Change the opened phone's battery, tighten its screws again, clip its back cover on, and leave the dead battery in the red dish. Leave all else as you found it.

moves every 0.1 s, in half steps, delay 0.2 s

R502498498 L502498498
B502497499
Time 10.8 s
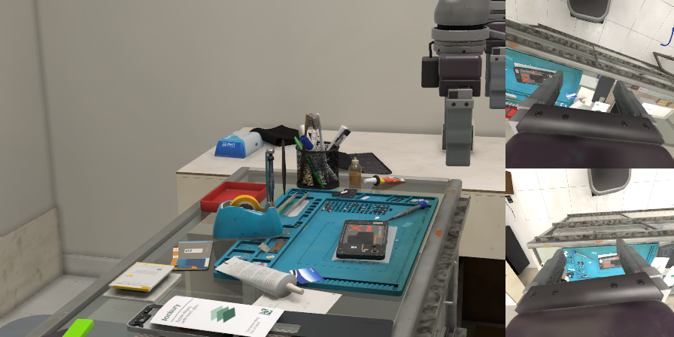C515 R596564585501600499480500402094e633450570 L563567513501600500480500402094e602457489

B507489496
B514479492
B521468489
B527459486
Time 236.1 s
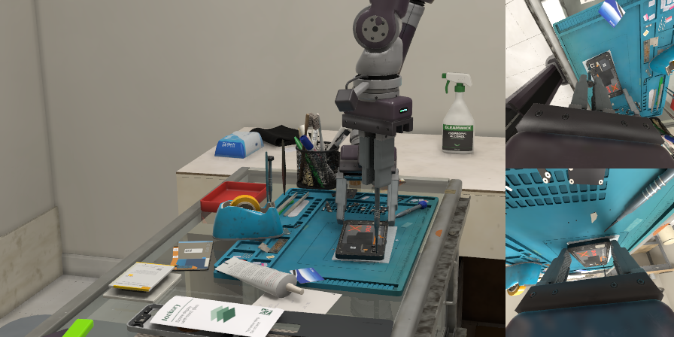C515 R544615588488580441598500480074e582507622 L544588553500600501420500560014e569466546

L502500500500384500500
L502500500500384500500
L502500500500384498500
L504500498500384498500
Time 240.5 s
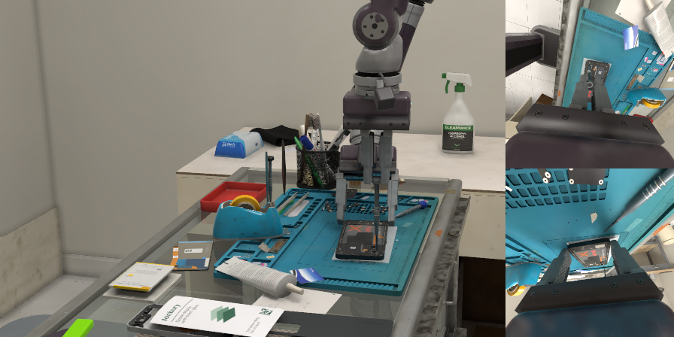C515 R544615588488580441598500480074e582507622 L544587553500600500409500541014e570465546

L502498502500616500500
L502498500500614500500
L502498500500606500500
L504500500502568502500
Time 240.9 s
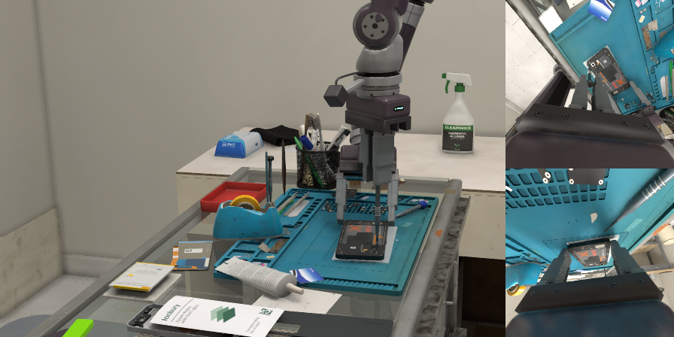C515 R544615588488580441598500480074e582507622 L544587553501600500470500595014e569465546

L504500500502528502500
L502500500500506500500
hold
hold
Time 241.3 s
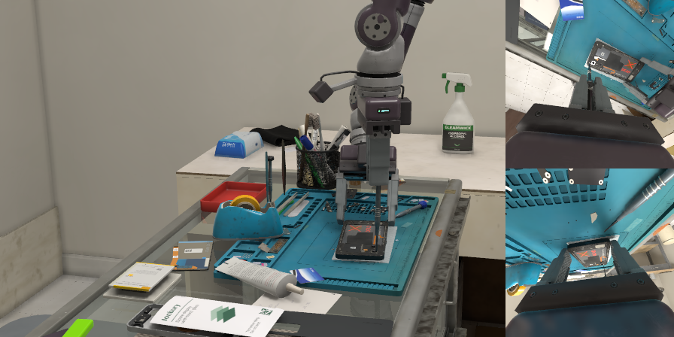C515 R544615588488580441598500480074e582507622 L544587553500600501500499600014e569465546

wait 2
L504498500
L504500500
L504502500
L502504502
hold
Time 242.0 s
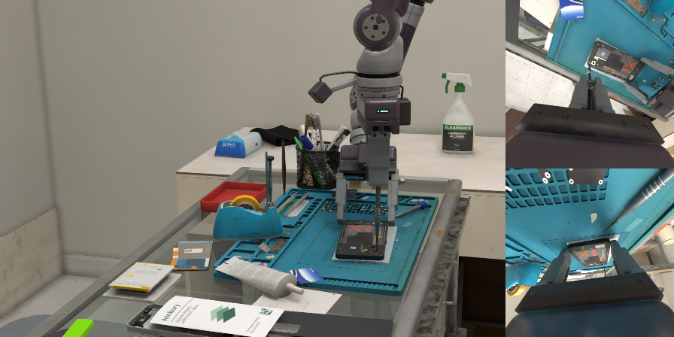C515 R544615588488580441598500480074e582507622 L544587553500600500500500600014e569465546

L502500500
hold
hold
L502498500
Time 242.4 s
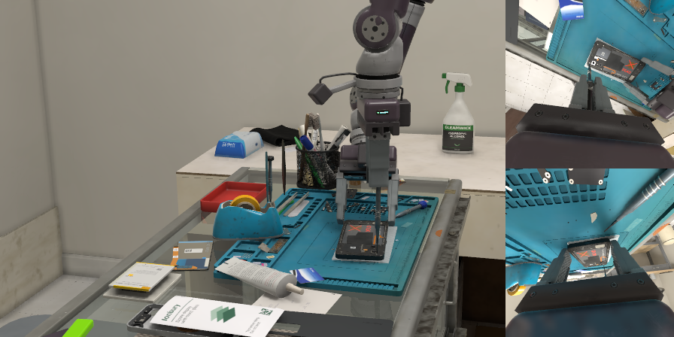C515 R544615588488580441598500480074e582507622 L544588553501600500500500600014e569466546

L502494500
hold
L502496502
hold
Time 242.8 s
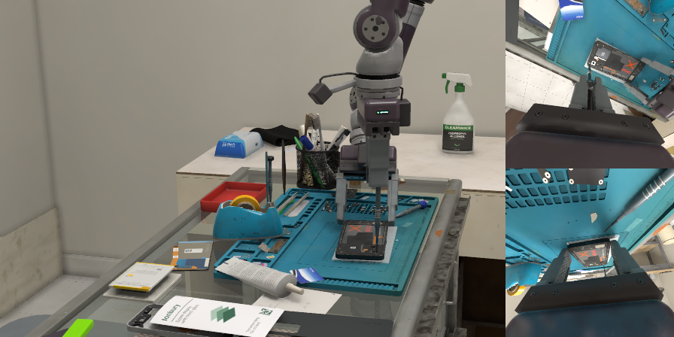C515 R544615588488580441598500480074e582507622 L544587553500600500500500600014e569465546

L502500502
L502502500
L502502500
hold
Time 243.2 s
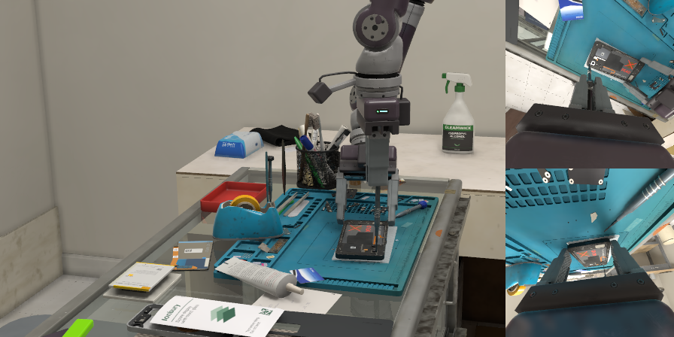C515 R544615588488580441598500480074e582507622 L544587553500600500500500600014e569465546

hold
L504500500
L502502500500494500500
L502500500500458500500
L502500500500418500500
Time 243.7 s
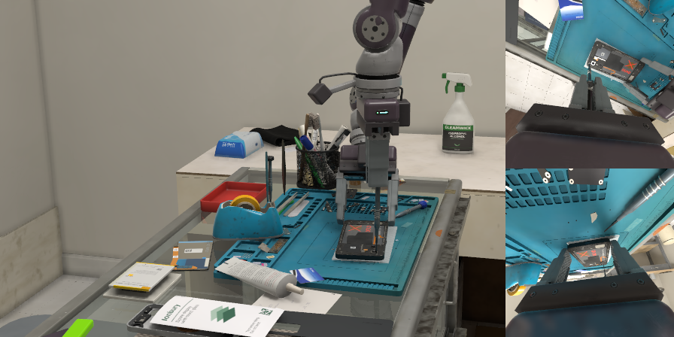C515 R544615588488580441598500480074e582507622 L544588553500600500499500600014e569466546

L502500500500396500500
L502500500500392500500
L502500500500392500500
L502500500500392500500
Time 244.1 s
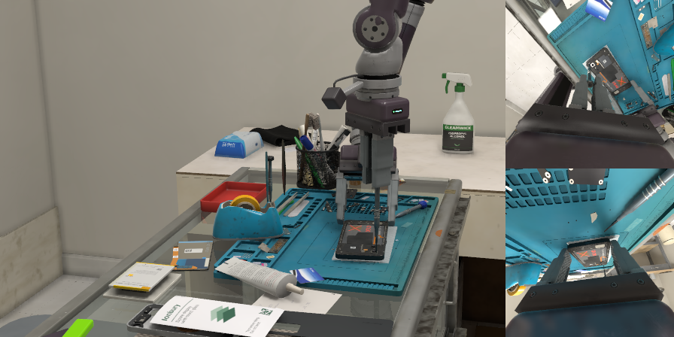C515 R544615588488580441598500480074e582507622 L543588553500600500437500578014e569466546

L502500500500392500500
L502502500500392500500
L502502498500394500500
L502500498502394500500
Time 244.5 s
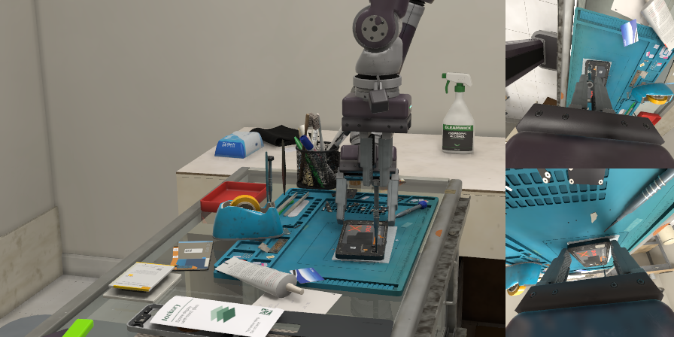C515 R544615588488580441598500480074e582507622 L543588553500600500401500511014e569466546

L502500498500392500500
L502500500500392500500
L502500500500394500500
L504500500500394500500
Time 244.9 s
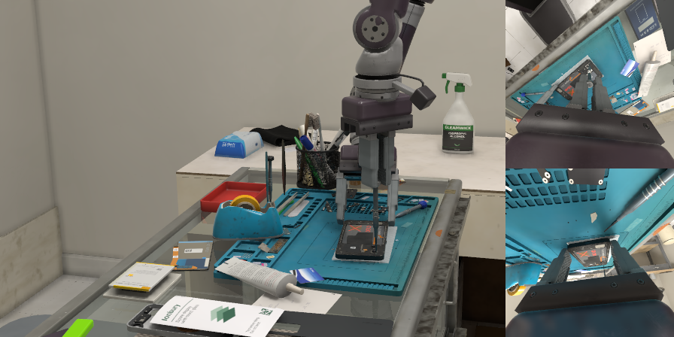C515 R544615588488580441598500480074e582507622 L543588553500600500427500432014e569466546

L504500498502392500500
L504500500502394500500
L502500500500394500500
L502500500500394500500
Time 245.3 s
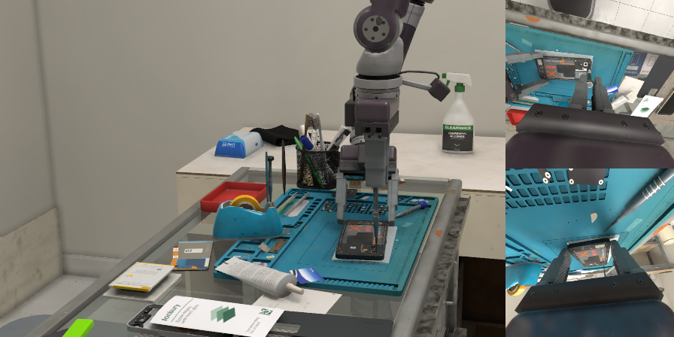C515 R544615588488580441598500480074e582507622 L544588552500600500486500401014e569465546

L504500500500392500500
L504500500500400500500
L504500500500436500500
L502500500502474500500
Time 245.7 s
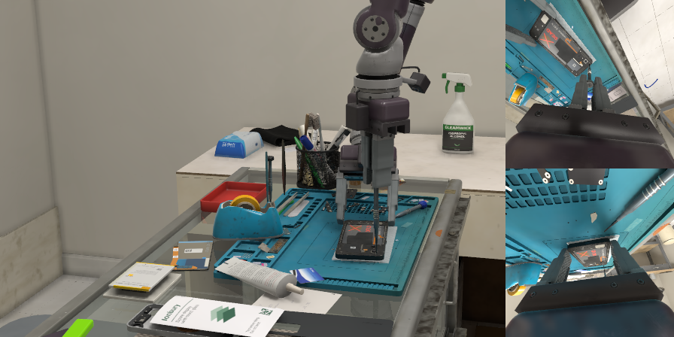C515 R544615588488580441598500480074e582507622 L544588553500600500558500419014e569465546

hold
hold
hold
hold
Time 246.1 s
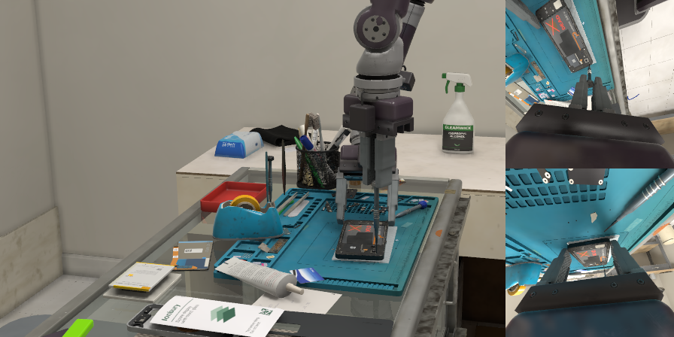C515 R544615588488580441598500480074e582507622 L544587552500600500567500426014e569465546

L504498502
L506498503
L508498503
L510498501
L510498501
L508496503
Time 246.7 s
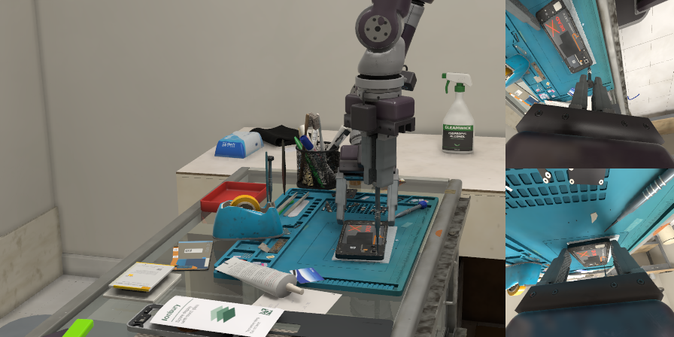C515 R544615588488580441598500480074e582507622 L545587553500600501567500426014e569465546

L506494503
L506494503
hold
L504496500
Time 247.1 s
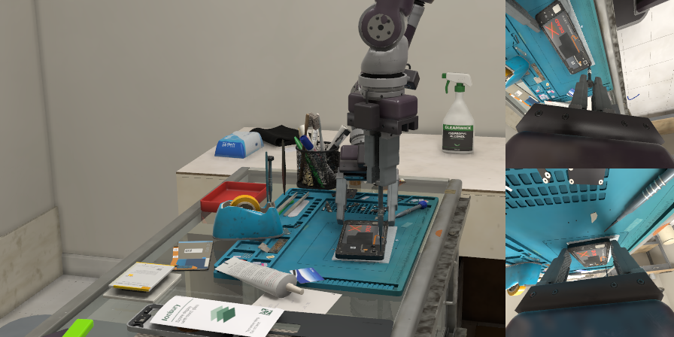C515 R544615588488580441598500480074e582507622 L546587553500600501567500426014e570465546

hold
L502498500
L502498500500508500500
L502496502500550500500
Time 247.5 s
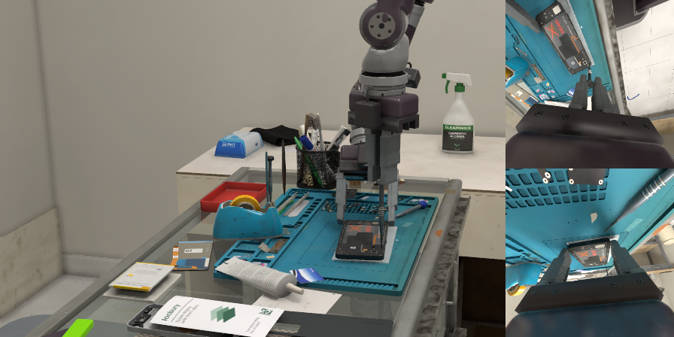C515 R544615588488580441598500480074e582507622 L546587553500600501567500426014e570464546

L500494504500594500500
L499494506500614502500
L499496508500618502500
L499496512498620500500
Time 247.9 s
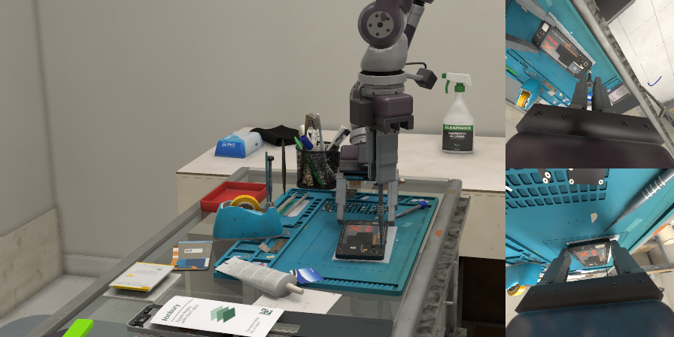C515 R544615588488580441598500480074e582507622 L545586554500600501517501401014e571464546

L499496514498620500500
L499498512500620500500
L499500512502620500500
L499500512500622502500
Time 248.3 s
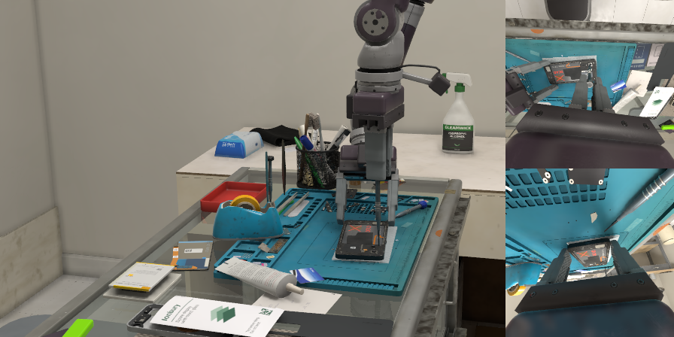C515 R544615588488580441598500480074e582507622 L545586556501600500436500423014e571464548

L499498512500622502500
L499498508500620502500
L501500506500620500500
L502500502500622500500
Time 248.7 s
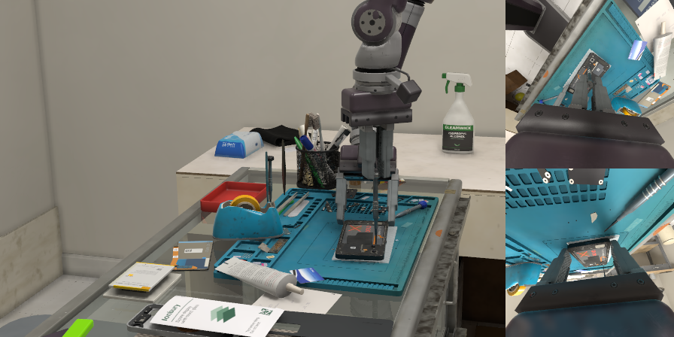C515 R544615588488580441598500480074e582507622 L544586558500600500400500500014e570465549

L502500500500620502500
L504498500500620502500
L504498500500620500500
L504498500500620500500
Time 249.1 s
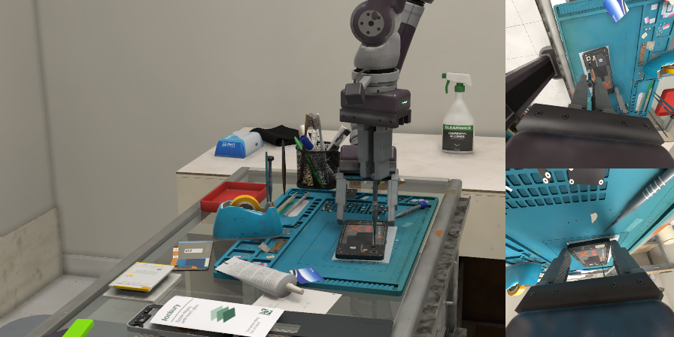C515 R544615588488580441598500480074e582507622 L544586559500600500436500577014e570465549

L502498500500612500500
L502500500500574500500
hold
L504502500
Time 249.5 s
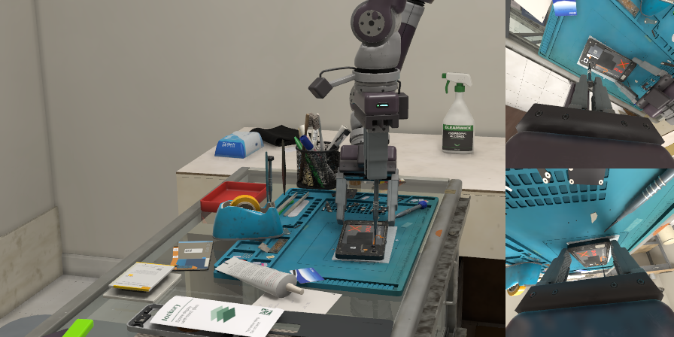C515 R544615588488580441598500480074e582507622 L544586559501600500505500600014e570465549

L504500500500500502500
hold
L502498500500502500500
hold
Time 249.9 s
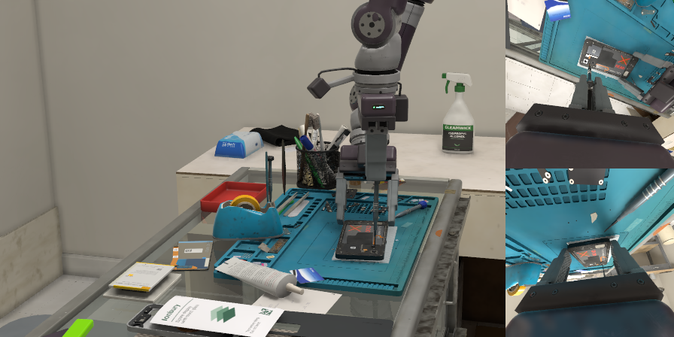C515 R544615588488580441598500480074e582507622 L544587559500600500507500600014e570465549

hold
L502502500
L502504502
L502504502
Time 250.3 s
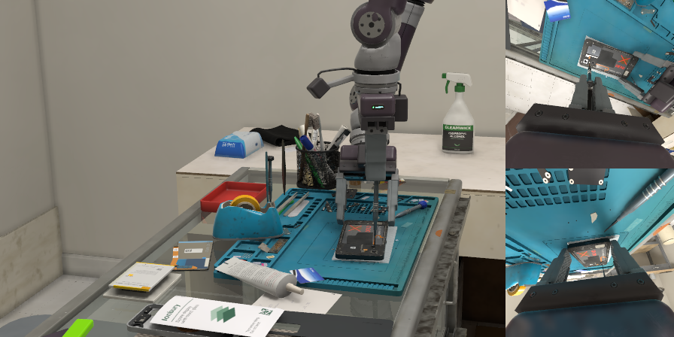C515 R544615588488580441598500480074e582507622 L544587559500600500508500600014e570466549

L502504500
hold
hold
L502498500
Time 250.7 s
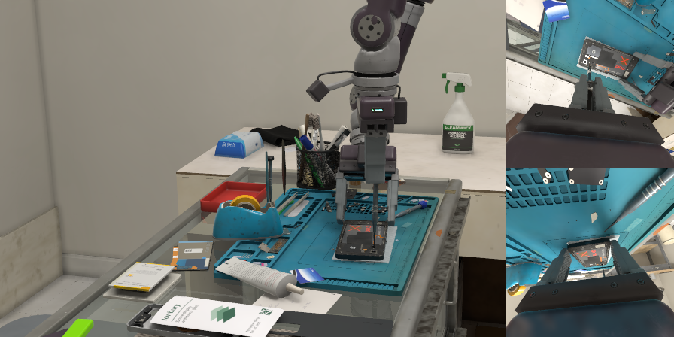C515 R544615588488580441598500480074e582507622 L544588559500600500508500600014e569466550

L502494500
hold
hold
hold
L502500502
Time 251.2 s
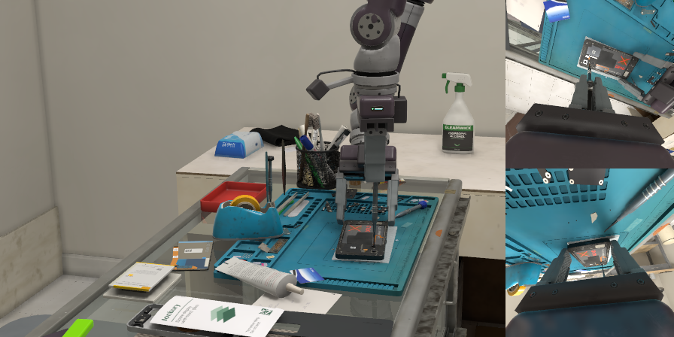C515 R544615588488580441598500480074e582507622 L544587559500600500508500600014e570466550

L502502502
L502504500
hold
hold
hold
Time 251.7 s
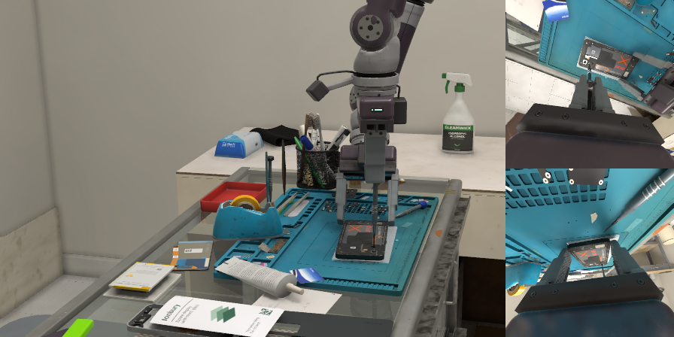C515 R544615588488580441598500480074e582507622 L544588559500600500508500600014e569466550

L502502500500498500500
L502502500500494500500
L502502500500488500500
L502502500500484500500
L504502500500482500500
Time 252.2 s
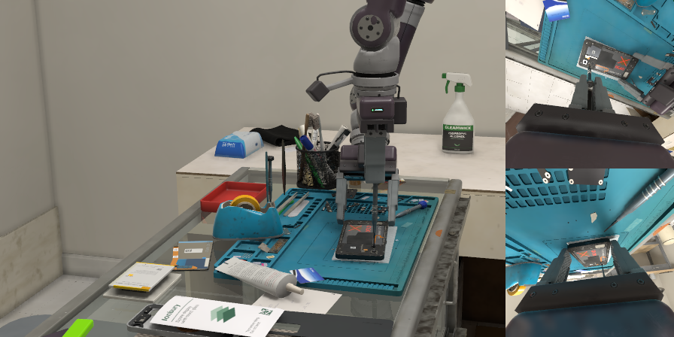C515 R544615588488580441598500480074e582507622 L544588559501600500504500600014e569466550

L504502500500476500500
L502502498500472500500
L502502498500466500500
L502502500500458500500
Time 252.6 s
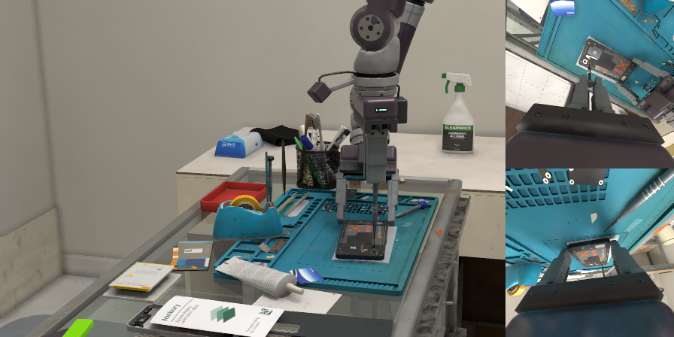C515 R544615588488580441598500480074e582507622 L544588559500600500490500600014e569466550

L502502500500446500500
L502502500500434500500
L502502500500414500500
L502502500500396500500
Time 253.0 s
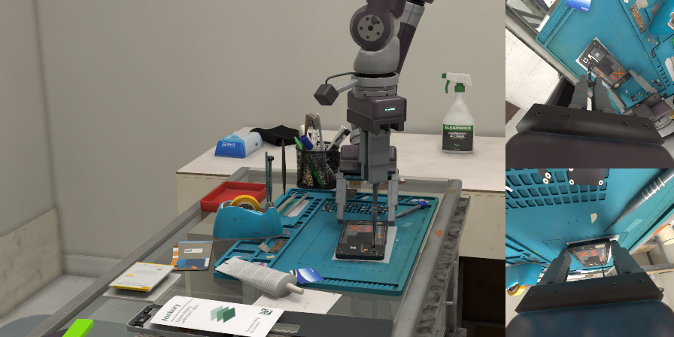C515 R544615588488580441598500480074e582507622 L544588559500600500458500591014e569466550

L502502498500386500500
L502502498500384500500
L502502498500384498500
L502502498500384498500
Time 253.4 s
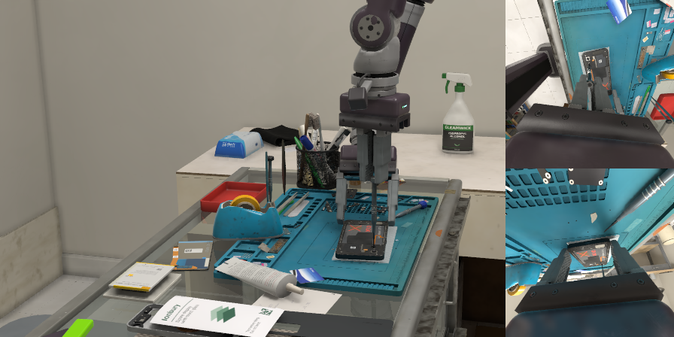C515 R544615588488580441598500480074e582507622 L543588559500600500404500528014e569466550

L502502498500384500500
L504502500500384500500
L504502500500384500500
L504502498500384498500
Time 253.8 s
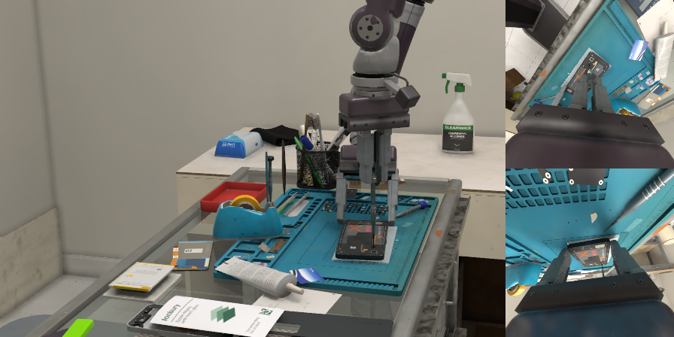C515 R544615588488580441598500480074e582507622 L543588559500600500410500457014e569466550

L504502498502384498500
L504502500502382500500
L504502500500382500500
L504502500500384498500
